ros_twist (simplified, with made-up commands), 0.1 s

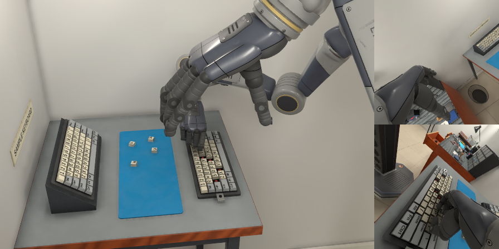R 456 -335 18, 1 -6 -100, -10 99 -6, 11, tips 18 29 106, 17 65 108, 7 44 74, -10 40 66, -22 39 59. L 455 274 474, 0 0 -100, -100 0 0, 96, tips 15 12 123, 21 -106 124, 4 -106 125, -12 -107 122, -28 -104 102. Base. Camera 498 743 750, -1 -85 -52, -100 1 0

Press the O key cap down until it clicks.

right_twist: {linear: {x: 0.030, y: 0.002, z: 0.042}, angular: {x: 0.26, y: 0.01, z: -0.42}}
right_gripper: {position: 0.011}
right_thumb: {thumb_x: 0.000, thumb_y: 0.000, thumb_z: 0.000}
right_index: {index_x: 0.000, index_y: 0.000, index_z: 0.000}
right_middle: {middle_x: 0.000, middle_y: 0.000, middle_z: 0.000}
right_ring: {ring_x: 0.000, ring_y: 0.000, ring_z: 0.000}
right_little: {little_x: 0.000, little_y: 0.000, little_z: 0.000}
left_twist: {linear: {x: 0.000, y: 0.000, z: 0.000}, angular: {x: 0.00, y: 0.00, z: 0.00}}
left_gripper: {position: 0.096}
left_thumb: {thumb_x: 0.000, thumb_y: 0.000, thumb_z: 0.000}
left_index: {index_x: 0.000, index_y: 0.000, index_z: 0.000}
left_middle: {middle_x: 0.000, middle_y: 0.000, middle_z: 0.000}
left_ring: {ring_x: 0.000, ring_y: 0.000, ring_z: 0.000}
left_little: {little_x: 0.000, little_y: 0.000, little_z: 0.000}
cmd_vel: {linear: {x: 0.000, y: 0.000}, angular: {z: 0.00}}
